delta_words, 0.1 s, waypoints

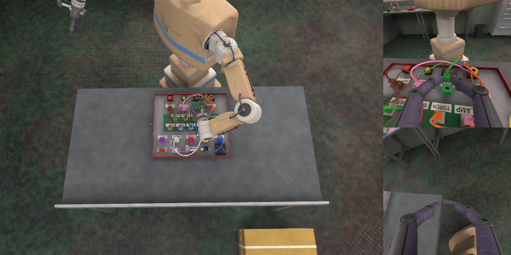R -599 1154 924, -44 80 -40, -8 41 91, 27, tips 0 -22 146, 0 22 146. L 30 1352 615, -13 50 85, 99 2 14, 7, tips 0 12 146, 0 -12 146. Base. Camera 1437, 0 94 34, 100 0 0

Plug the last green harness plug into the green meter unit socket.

R right 0 tipaway 0 open 1i500500500 L right 0 tipaway 0 close 7t500487495i500517493 B499500500
